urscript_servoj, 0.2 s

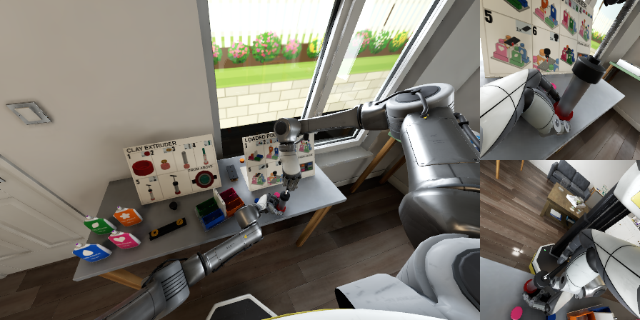R joints 80 63 -105 85 -57 87 34, 497 -313 207, 0 -1 -100, -99 13 0, 17, tips 15 28 134, 16 74 135, 6 47 80, -11 43 71. L joints 27 -5 -66 63 3 -16 89, 501 -312 16, -21 -80 -57, -97 25 0, 26, tips 13 -19 134, 16 -75 135, 7 -48 68, -11 -47 60. Torso joints 841. Camera 137 -21 744, 70 -16 -69, -22 -98 0
servoj([1.4024, 1.1065, -1.8349, 1.4884, -0.9944, 1.5143, 0.5989]) # right
rq_move(214) # right
set_thumb([0.015, 0.028, 0.134]) # right
set_index([0.016, 0.074, 0.135]) # right
set_middle([0.006, 0.047, 0.080]) # right
set_ring([-0.011, 0.043, 0.071]) # right
servoj([0.4795, -0.0952, -1.1589, 1.1013, 0.0506, -0.2806, 1.5602]) # left
rq_move(191) # left
set_thumb([0.013, -0.019, 0.134]) # left
set_index([0.016, -0.075, 0.135]) # left
set_middle([0.007, -0.048, 0.068]) # left
set_ring([-0.011, -0.047, 0.060]) # left
set_torso([0.841])

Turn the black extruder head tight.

servoj([1.3422, 1.1861, -1.8012, 1.4988, -0.8610, 1.3849, 0.8238]) # right
rq_move(216) # right
set_thumb([0.014, 0.027, 0.134]) # right
set_index([0.016, 0.073, 0.135]) # right
servoj([0.4786, -0.0946, -1.1580, 1.1024, 0.0501, -0.2804, 1.5605]) # left
rq_move(227) # left
set_thumb([0.013, -0.039, 0.130]) # left
set_index([0.019, -0.055, 0.130]) # left
set_middle([0.007, -0.048, 0.067]) # left
